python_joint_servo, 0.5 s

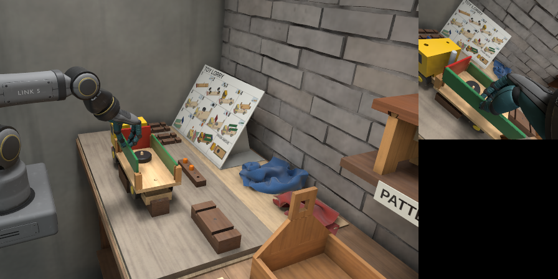R joints 129 56 123 132 -44 49 15, 369 -87 181, 1 18 -98, 100 1 1, 2, tips 12 31 105, 20 46 105, 5 45 106. Torso joints 472. Camera 147 -914 576, 45 79 -41, 88 -47 6
arm.servo_j([2.248, 0.980, 2.149, 2.303, -0.759, 0.863, 0.270])
arm.gripper.move(0.002)
arm.move_thumb(0.012, 0.031, 0.105)
arm.move_index(0.020, 0.046, 0.105)
arm.move_middle(0.005, 0.045, 0.106)
torso.move(0.472)

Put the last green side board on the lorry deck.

arm.servo_j([2.255, 0.969, 2.116, 2.347, -0.791, 0.808, 0.279])
arm.gripper.move(0.000)
arm.move_thumb(0.013, 0.041, 0.102)
arm.move_index(0.019, 0.042, 0.104)
arm.move_middle(0.005, 0.040, 0.103)
